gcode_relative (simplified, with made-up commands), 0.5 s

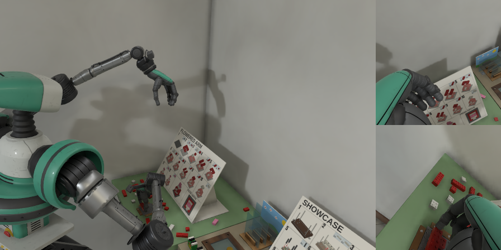R 418 -141 31, 1 2 -100, 48 88 3, 29, tips 15 15 124, 15 73 126, 7 45 62, -10 43 56, -22 42 51. L 509 -197 500, -27 -22 -94, -82 57 10, 45, tips 15 -17 124, 21 -77 125, 4 -77 125, -13 -77 122, -28 -80 109. Base. Camera -427 -862 878, 79 47 -38, 52 -85 3

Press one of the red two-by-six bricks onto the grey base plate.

T1 G91 G1 X3.7 Y-2.1 Z-9.6 A0.0 B0.0 C0.0 S13.8
T2 G91 G1 X0.0 Y0.0 Z0.0 A0.0 B0.0 C0.0 S45.1
